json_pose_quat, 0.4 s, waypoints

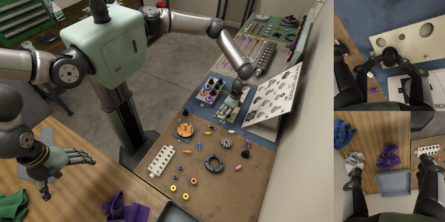R 325 -456 1264, 0 0 -100, 0 100 0, 126, tips 0 -75 145, 23 74 147, 0 74 147, -23 74 147. L 556 336 926, -2 -4 -100, 26 96 -5, 21, tips 0 21 145, 23 -100 131, 0 -18 146, -23 -99 132. Base. Camera 696 -380 1789, -42 46 -78, 79 62 -6
{"right": {"position": [0.325, -0.456, 1.264], "rotation": [0.001, 0.000, -1.000, -0.001], "gripper": 0.126, "thumb": [0.000, -0.075, 0.145], "index": [0.023, 0.074, 0.147], "middle": [0.000, 0.074, 0.147], "ring": [-0.023, 0.074, 0.147]}, "left": {"position": [0.556, 0.336, 0.926], "rotation": [0.007, -0.131, -0.991, 0.023], "gripper": 0.021, "thumb": [0.000, 0.021, 0.145], "index": [0.023, -0.100, 0.131], "middle": [0.000, -0.018, 0.146], "ring": [-0.023, -0.099, 0.132]}, "base": [0.000, 0.000, 0.000]}

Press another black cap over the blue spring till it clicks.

{"left": {"position": [0.544, 0.343, 0.970], "rotation": [0.008, -0.154, -0.988, 0.023], "gripper": 0.006, "thumb": [0.000, 0.015, 0.142], "index": [0.023, -0.090, 0.139], "middle": [0.000, -0.007, 0.142], "ring": [-0.023, -0.090, 0.139]}}
